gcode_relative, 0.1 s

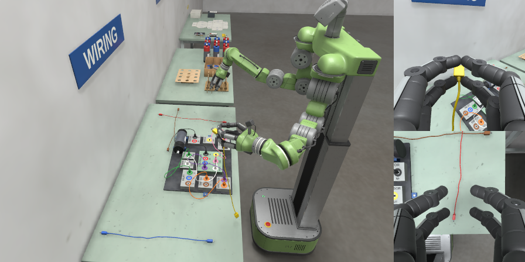R 565 -337 1070, 41 0 -91, 0 -100 0, 30, tips 18 -23 147, 18 23 146, -18 23 147, -18 -23 147. L 523 496 1315, 80 -59 -9, -60 -80 0, 0, tips 18 9 142, 18 -5 143, -18 -11 147, -18 10 147. Base. Camera 550 1335 1925, 6 -80 -59, -100 -8 0

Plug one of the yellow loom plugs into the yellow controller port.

T1 G91 G1 X1.1 Y-0.1 Z-0.5 A0.0 B0.0 C0.0 S30.0
T2 G91 G1 X1.3 Y0.0 Z-0.5 A0.0 B0.0 C0.0 S4.2
T2 M100 (thumb) 0.0 -4.8 -1.9
T2 M100 (index) 0.0 6.8 -3.1
T2 M100 (middle) 0.0 6.0 -3.5
T2 M100 (ring) 0.0 -6.0 -3.5
M100 (base) 0.5 0.0 0.0
